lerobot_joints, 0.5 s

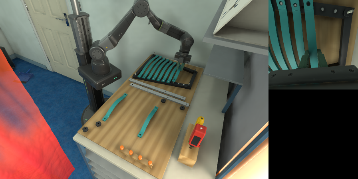R joints -45 52 61 0 67 118, 546 395 78, 0 -1 -100, 95 30 0, 21. Torso joints 484. Base. Camera 1010 -538 745, -53 52 -67, 69 72 1
{"j1.pos": -45.1, "j2.pos": 52.0, "j3.pos": 60.7, "j4.pos": -0.3, "j5.pos": 67.4, "j6.pos": 117.8, "grip.pos": 19, "t1.pos": 483.9, "forward.pos": 0.0, "left.pos": 0.0, "turn_left.pos": 0.0}

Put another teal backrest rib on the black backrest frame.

{"j1.pos": -45.0, "j2.pos": 52.5, "j3.pos": 61.3, "j4.pos": -0.2, "j5.pos": 66.2, "j6.pos": 117.6, "grip.pos": 0, "t1.pos": 484.0, "forward.pos": 0.0, "left.pos": -0.1, "turn_left.pos": 0.0}
